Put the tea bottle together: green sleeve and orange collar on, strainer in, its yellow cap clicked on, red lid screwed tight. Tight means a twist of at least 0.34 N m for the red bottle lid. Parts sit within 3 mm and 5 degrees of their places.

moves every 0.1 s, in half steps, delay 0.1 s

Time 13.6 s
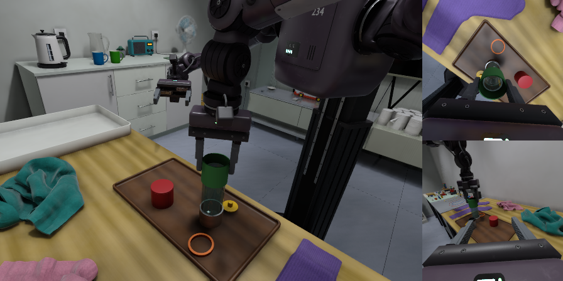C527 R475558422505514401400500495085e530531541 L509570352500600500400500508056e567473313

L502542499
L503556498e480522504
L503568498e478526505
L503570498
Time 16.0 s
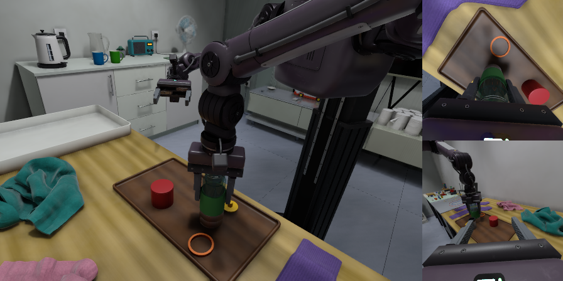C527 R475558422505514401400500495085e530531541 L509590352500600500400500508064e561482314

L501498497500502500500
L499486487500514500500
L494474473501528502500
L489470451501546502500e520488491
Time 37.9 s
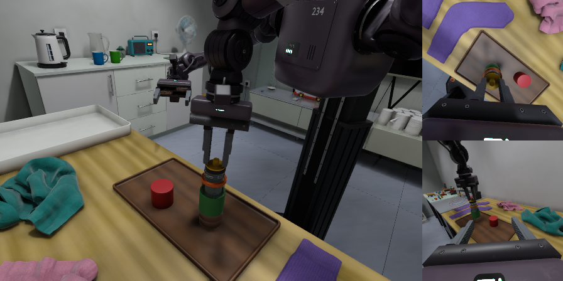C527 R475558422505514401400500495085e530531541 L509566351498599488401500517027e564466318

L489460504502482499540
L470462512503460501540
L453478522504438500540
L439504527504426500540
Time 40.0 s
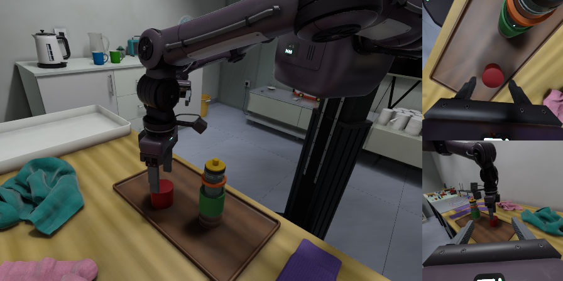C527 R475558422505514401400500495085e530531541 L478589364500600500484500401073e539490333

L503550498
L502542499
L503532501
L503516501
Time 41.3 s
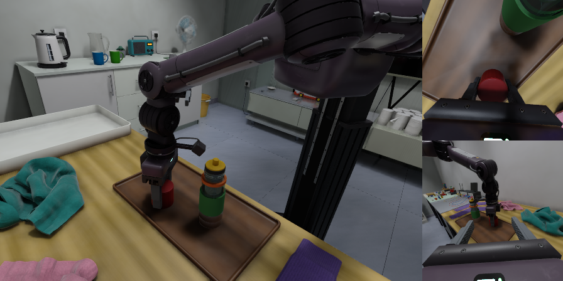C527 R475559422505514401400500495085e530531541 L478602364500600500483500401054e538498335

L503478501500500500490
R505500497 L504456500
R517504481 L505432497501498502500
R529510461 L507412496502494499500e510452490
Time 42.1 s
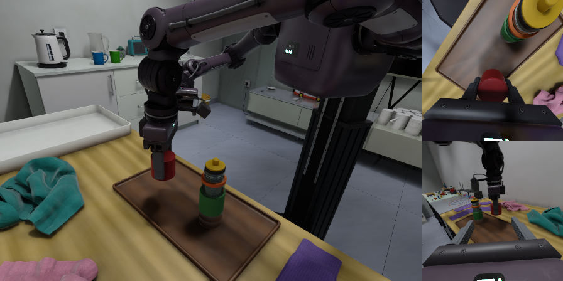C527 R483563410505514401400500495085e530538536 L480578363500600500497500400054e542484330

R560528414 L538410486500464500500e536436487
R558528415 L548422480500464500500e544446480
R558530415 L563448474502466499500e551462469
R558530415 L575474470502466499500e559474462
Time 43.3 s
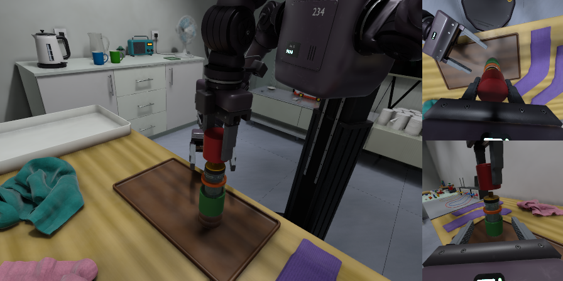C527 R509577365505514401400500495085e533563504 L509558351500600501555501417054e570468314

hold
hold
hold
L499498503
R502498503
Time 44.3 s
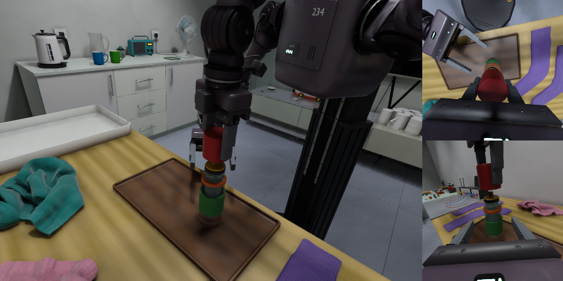C527 R509577366505514401400500495085e533563505 L509558351500600500555500417054e570468314

R503504469 L501532502
R504504461 L500526500
R502504455 L501522502
R505504451 L501520502
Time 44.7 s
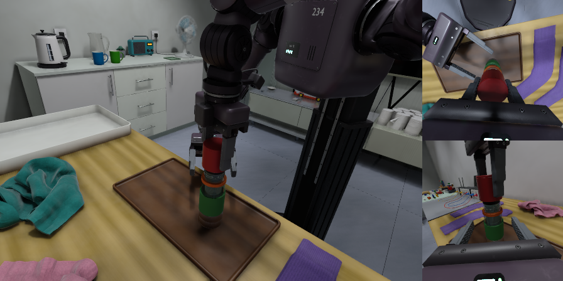C527 R509578359505514401400500495085e532564499 L509565351500600500555500417054e568471313

R503504457 L501518502
R503504464500502500460 L503518501
R502502476500502500460 Le493500504
R503500485500500500460 L502502503
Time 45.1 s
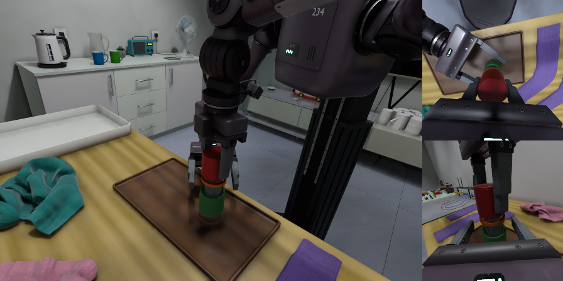C527 R509579349504514401400500496085e531566490 L509569351500600500555500417054e567473313

hold
R502498499500500500462
R501498502
hold
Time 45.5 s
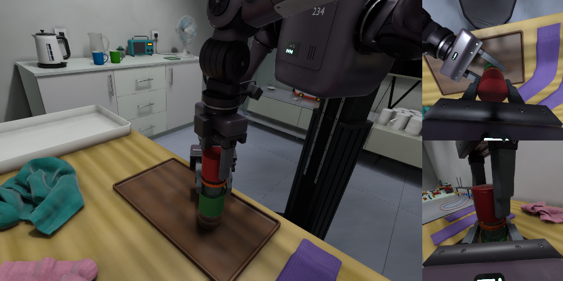C527 R509580347504514401400500496049e531566487 L509569351500600500555500417054e566472313

hold
hold
hold
hold
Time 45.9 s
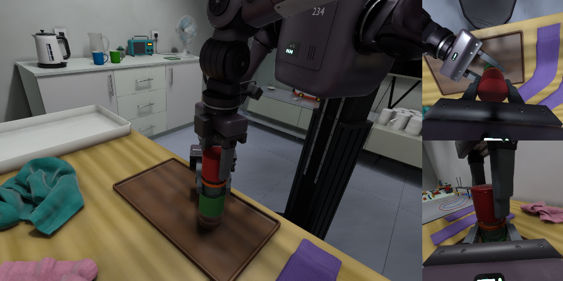C527 R509580347504514401400500496049e531566487 L509569351500600500555500417054e566472313

L501502502500544500500
L501502502500590500500e495488507
L501504502500606500500
L501504502500608500500e494484510
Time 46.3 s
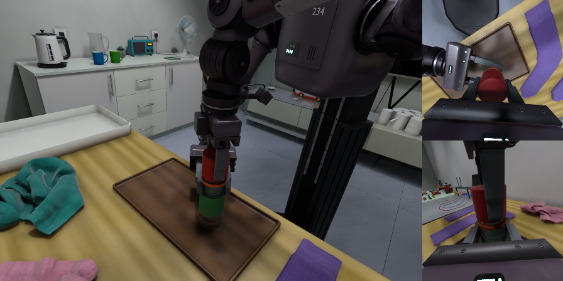C527 R509580347504514401400500496049e531566487 L509569351500600500516500401054e566471314

L501504502500608500500e496494505
L501504502500608500500
L501504502500608500500
L501504502500610500500e497504499
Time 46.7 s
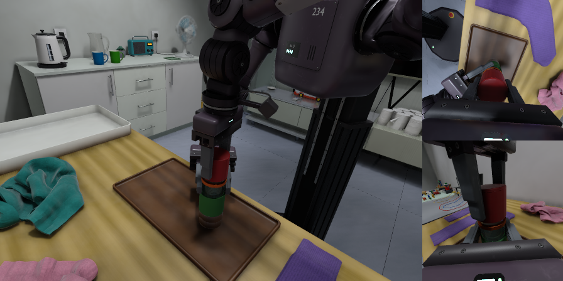C527 R509580347504514401400500496049e531566487 L509569351500600500440500420054e566469315

L501504502500610500500
L501504502500608500500
L501504502500608500500e498510497
L501504502500608500500
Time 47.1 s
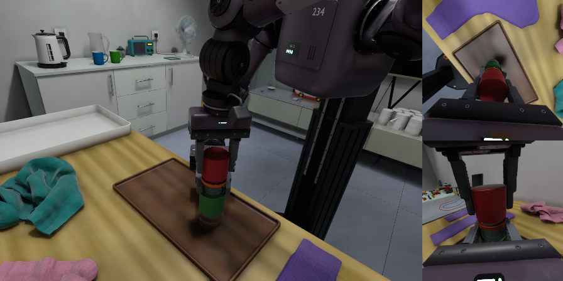C527 R509580347504514401400500496049e531566487 L509570351500600500401500489054e566468316

L501504502500608500500
L501504502500608500500e498506497
L501504502500610500500
L500504500500610500500
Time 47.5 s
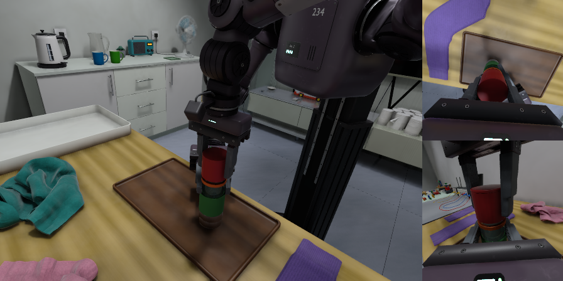C527 R509580347504514401400500496049e531566487 L509570351500600500423500564054e566469315

L501504502500608500500e496504500
L501504502501608502500
L501504502501608502500e499506498
L501504502500608500500
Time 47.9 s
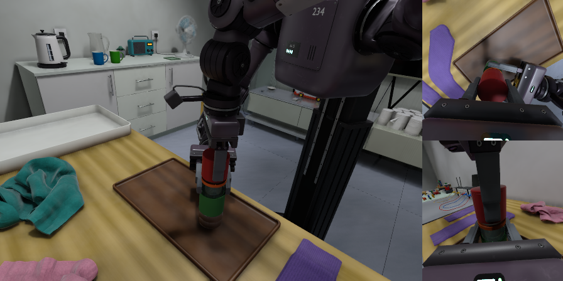C527 R509580347504514401400500496049e531566487 L509570351500600500494500600054e566469315

L501504502500608500500
L501504502500608500500e496510497
L501504502500608500500
L501504502500608500500
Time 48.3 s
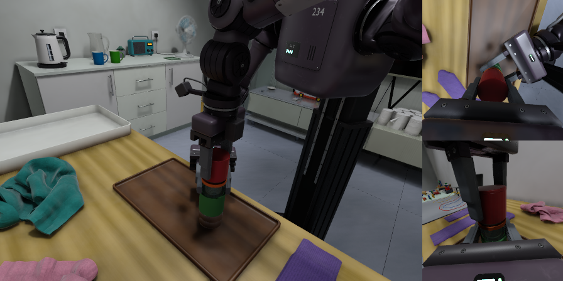C527 R509580347504514401400500496049e531566487 L509570351500600500568500573054e566469315

L501504502500610500500e496508497
L501504502500610500500
L501504502500608500500
L501504502500604500500
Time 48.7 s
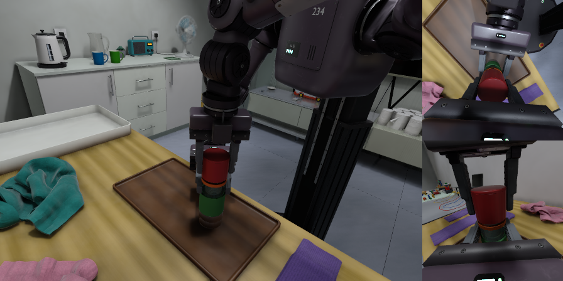C527 R509580347504514401400500496049e531566487 L509570351500600500600500501054e566469315

L501504502500584500500
L501502502500564500500
L501502502500554500500e494486510
L500504504500550500500e487452535
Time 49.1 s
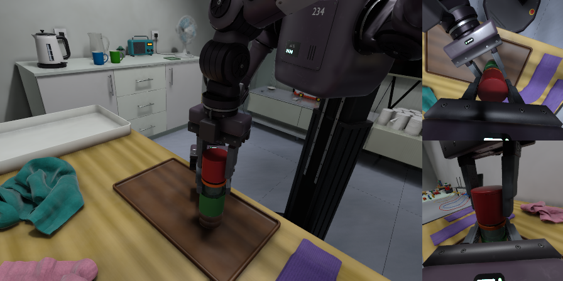C527 R509580347504514401400500496049e531566487 L509570351500600500584500446054e566467316

L501504502500534500500e488444541
L501502502500516500500
hold
hold
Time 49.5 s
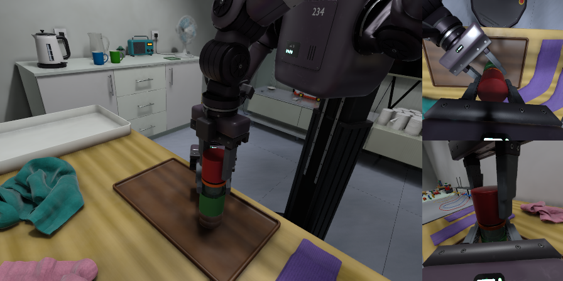C527 R509580347504514401400500496049e531566487 L509570351500600500571500430054e564458322

L503498501
hold
hold
hold
L501500502500500500512
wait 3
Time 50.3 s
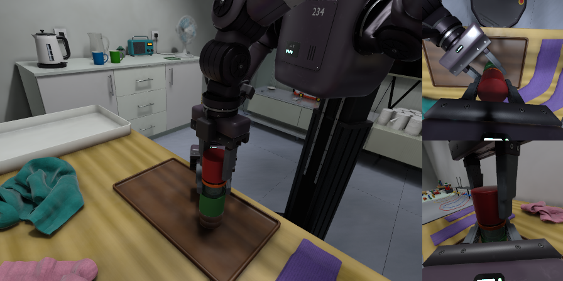C527 R509580347504514401400500496049e531566487 L509570351500600500571500430054e565458322

hold
hold
L502498503500492500500
L502500503500454500500e501528481
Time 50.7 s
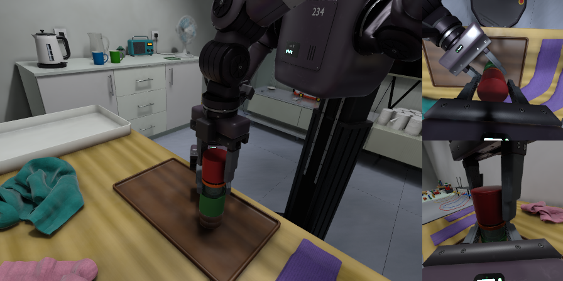C527 R509580347504514401400500496049e531566487 L509570351500600500571500430066e565458322

L502502503500414500500e503558464
L501502502500394500500
L500500500500392500500
L501498502500392500500
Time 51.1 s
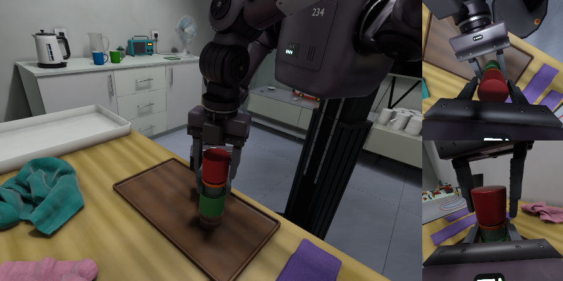C527 R509580347504514401400500496049e531566488 L509571351500600501597500477066e566467317

L502498503500392500500
L502498503500392500500
L501498502499392498500
L501498502499390498500e495514496
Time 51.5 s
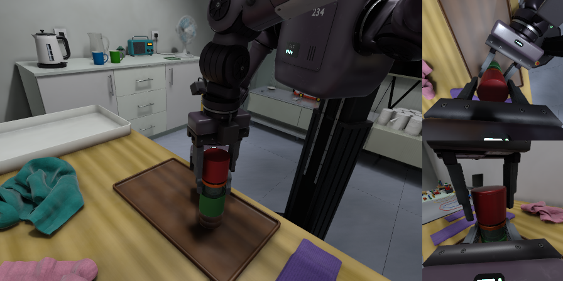C527 R509580347504514401400500496049e531566488 L509571351500600501583500555066e566472314

L502498503498390501500e496504500
L502498503498392501500
L501498502500392500500
L501500502500390500500e498514497
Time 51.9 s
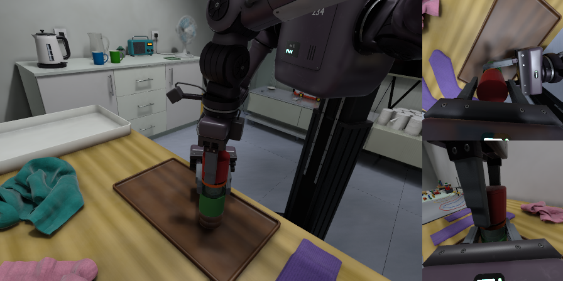C527 R509580347504514401400500496049e531566487 L509571351500600500516500599066e566474313

L503500501500392500500
L502498503500392500500e497510499
L501498502500392500500e496494505
L501498502500392500500
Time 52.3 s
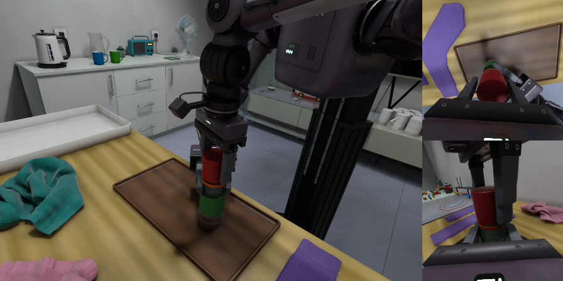C527 R509580347504514401400500496049e531566487 L509571351500600501438499579066e567477312

L502498503500392500500
L502500503499390498500e494506501
L501498502499390498500e495494503
L501498502500392500500e497490504
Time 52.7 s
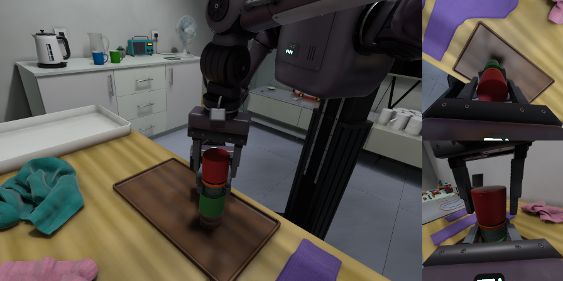C527 R509580347504514401400500496049e531566488 L509571351500600500400500508066e567478312

L501498502500392500500
L502498503500390500500e495504503
L501498502500390500500e496492505
L501498502500392500500
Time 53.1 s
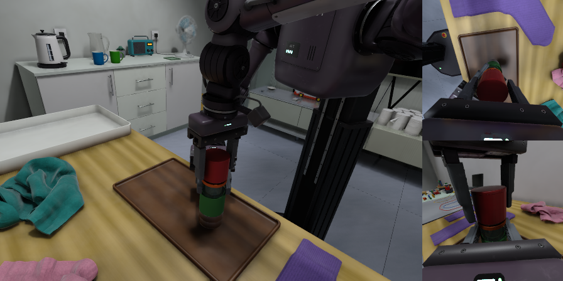C527 R509580347504514401400500496049e531566487 L509571351500600500426500432066e567477312

L502498503500392500500e497508499
L504500503500392500500e497500502
L501498502500394500500e496494505
L501498502500410500500
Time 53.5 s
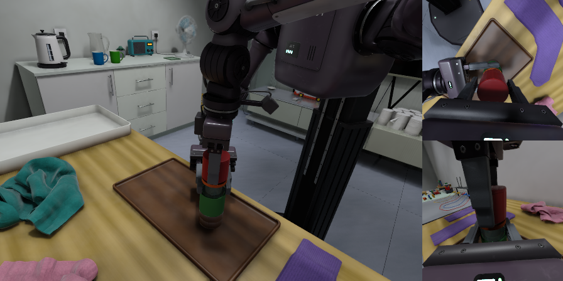C527 R509580347504514401400500496049e531566487 L509571351500600500499500400066e567477312

L501498502500428500500
L502498503500436500500e500530491
L501498502500452500500e499544489
L503500501
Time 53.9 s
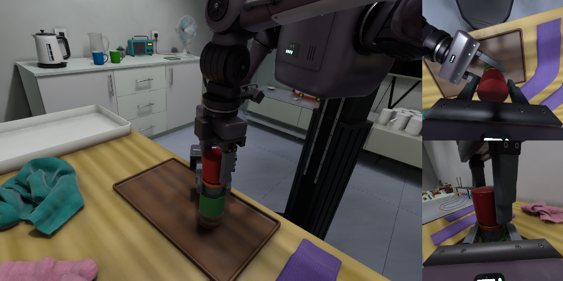C527 R509580347504514401400500496049e531566488 L509570351500600500556500417066e567480311

L503500501500496500500
L502498503
L502498503500500500478
hold
hold
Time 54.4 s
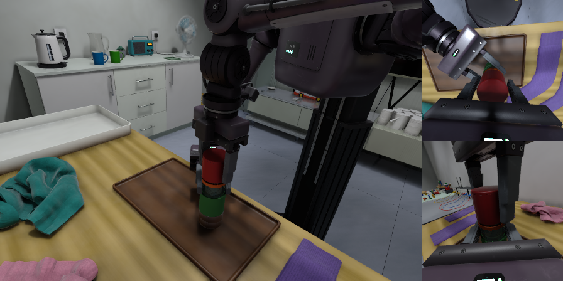C527 R509580347504514401400500496049e531566487 L509571351500600500564500423066e567483310

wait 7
L502498503
hold
hold
L500498504500546500500e492472511
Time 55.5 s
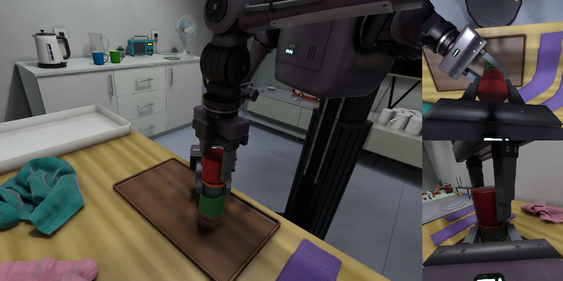C527 R509580347504514401400500496049e531566488 L509571351500600500564500423054e567483310

L500498504500592500500e493454516
L502498503500608500500
L502498503500608500500e492478511
L501498502500608500500
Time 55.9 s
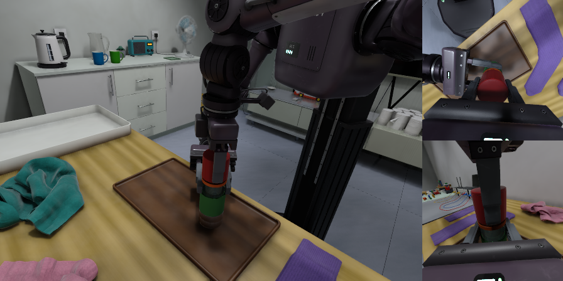C527 R509580347504514401400500496049e531566488 L509571351500600500504500400054e567477312

L502498503500610500500
L502498503500610500500
L502498503501608502500
L502498503501608502500
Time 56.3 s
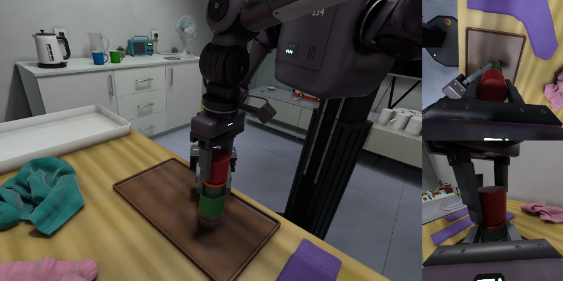C527 R509580347504514401400500496049e531566488 L509571351500600500430500429054e566474313

L502498503500610500500e494484510
L500498504500610500500
L500498504501608502500
L501498502501608502500e498498501
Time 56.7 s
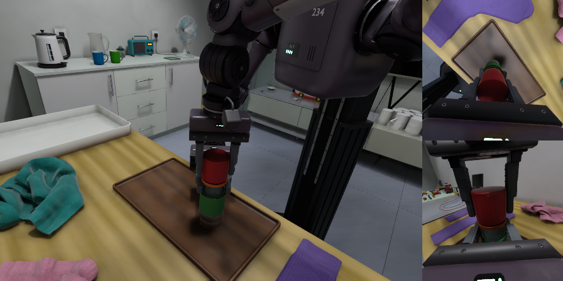C527 R509580347504514401400500496049e531566488 L509571351500600500400500503054e566470315

L501498502501608502500
L501498502500610500500
L502498503500610500500e497496504
L500498504501608502500e500512496
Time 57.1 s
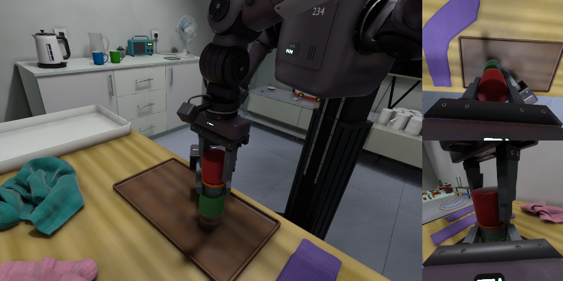C527 R509580347504514401400500496049e531566488 L509571351500600500435500576054e565469315

L502498503501608502500
L502498503500610500500
L502498503500610500500e497506499
L500498504502608499500
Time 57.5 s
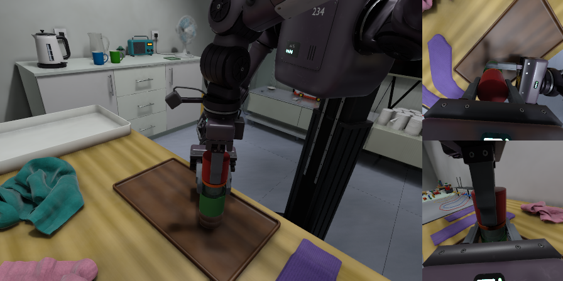C527 R509580347504514401400500496049e531566488 L509571351500600499511501599054e565469315

L499498503502608499500e497506499
L502498503500610500500
L502500503500610500500
L502498503502608499500e498508497
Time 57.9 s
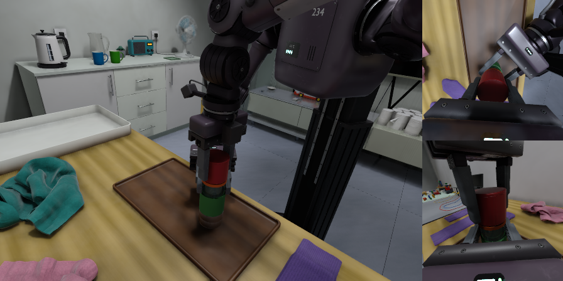C527 R509580347504514401400500496049e531566488 L509571351500600500580500559054e565470315

L502498503502608499500
L501500502500608500500
L502498503500606500500
L502498503500586500500
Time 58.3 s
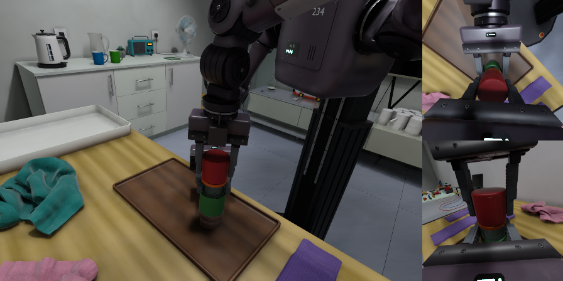C527 R509580347504514401400500496049e531566488 L509571351500600500598500482054e566469315

L502498503500564500500
L502498503500554500500e494486510
L500500504500550500500e487452535
L500498504500534500500e487444542
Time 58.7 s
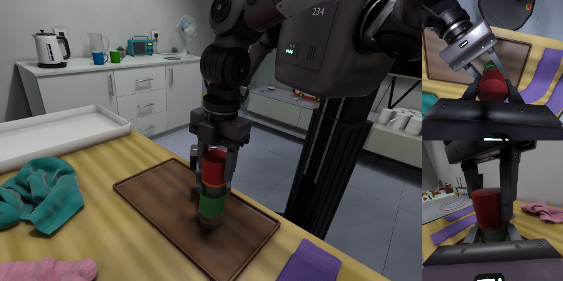C527 R509580347504514401400500496049e531566488 L509572351500600500578500438054e565466317

L502498503
hold
hold
L501498502500500500511
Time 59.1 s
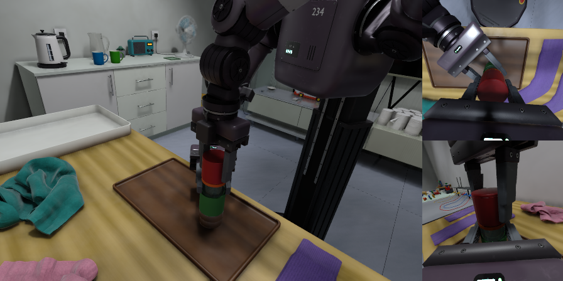C527 R509580347504514401400500496049e531566488 L509572351500600500571500430054e564459322

L502498503
hold
hold
hold
hold
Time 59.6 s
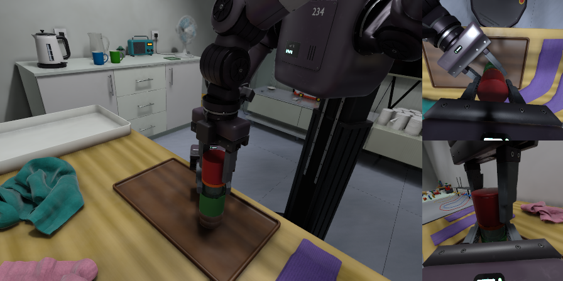C527 R509580347504514401400500496049e531566488 L509572351500600500571500430064e564459322

L501500502500484500500
L501498502500448500500e501530481
L501498502500420500500e504554466
L503500501500408500500
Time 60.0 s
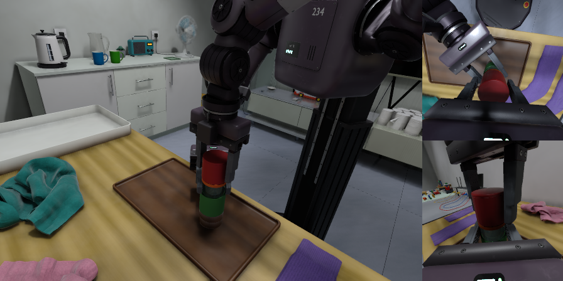C527 R509580347504514401400500496049e531566487 L509571352500600500582500443065e564461320

L503500501500406500500e502548476
L501498502500406500500
L503498501500408500500
L502498503500408500500
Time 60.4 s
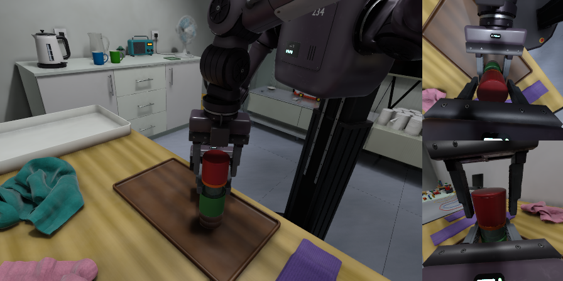C527 R509580347504514401400500496049e531566487 L509572351500600501600500510065e566472314

L502498503499406498500
L501498502499406498500e496504500
L501500502500408500500
L500498504498408501500
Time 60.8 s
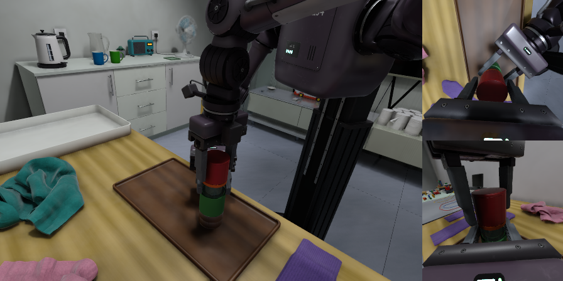C527 R509580347504514401400500496049e531566487 L509572351500600500569499572065e566474313

L502498503500422500500
L501498502500456500500
hold
hold
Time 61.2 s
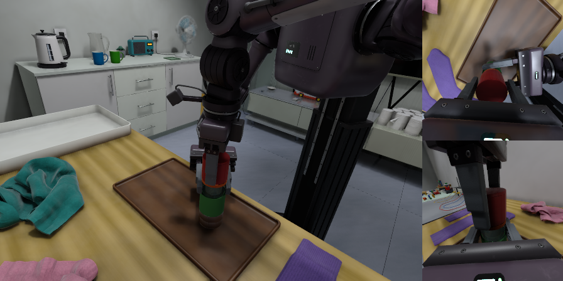C527 R509580347504514401400500496049e531566487 L509572351500600500523500597065e566477312

L501498502500502500479
hold
hold
hold
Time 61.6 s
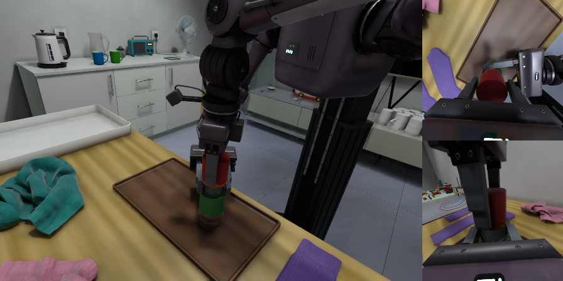C527 R509580347504514401400500496049e531566487 L509572351500600500523499597065e566477312

hold
hold
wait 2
L502498503500528500500
L502498503500554500500e497486506
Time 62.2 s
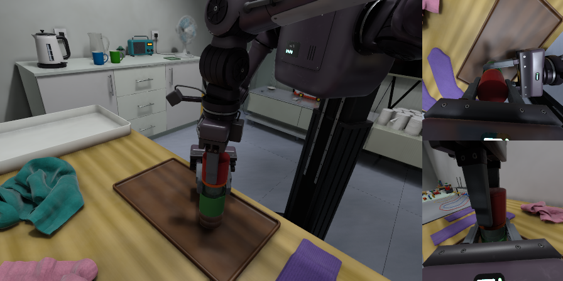C527 R509580347504514401400500496049e531566488 L509572351500600500525500597054e566477312

L502498503500556500500
L502498503500548500500
L502498503500544500500
L502498503500544500500
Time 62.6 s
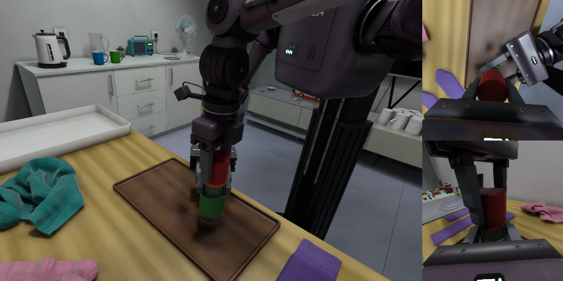C527 R509580347504514401400500496049e531566488 L509572351500600500561500579054e566475313

L502498503500544500500
L502498503500544500500
L502498503501544502500
L502498503501542502500
